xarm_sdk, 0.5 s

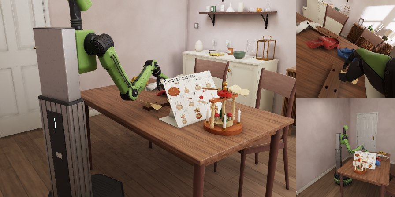R 583 -233 129, 6 9 -99, 92 -39 2, 63, tips 23 31 124, 21 64 125, 4 153 102, -18 144 98. Base. Camera -1091 -1284 672, 78 55 -30, 57 -82 -2
arm.set_servo_cartesian([583.1, -232.5, 129.2, 178.7, -6.1, 67.0])
arm.set_gripper_position(555)
arm.move_thumb(22.8, 30.8, 124.2)
arm.move_index(21.0, 63.8, 125.3)
arm.move_middle(4.4, 153.2, 101.8)
arm.move_ring(-17.8, 144.4, 97.8)
base.move(0.0, 0.0, 0.0)

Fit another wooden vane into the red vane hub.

arm.set_servo_cartesian([540.1, -200.3, 88.6, 181.5, -6.5, 70.6])
arm.set_gripper_position(560)
arm.move_thumb(22.8, 31.1, 123.7)
arm.move_index(21.4, 64.0, 125.4)
arm.move_middle(4.4, 153.7, 101.4)
arm.move_ring(-17.6, 144.9, 98.0)
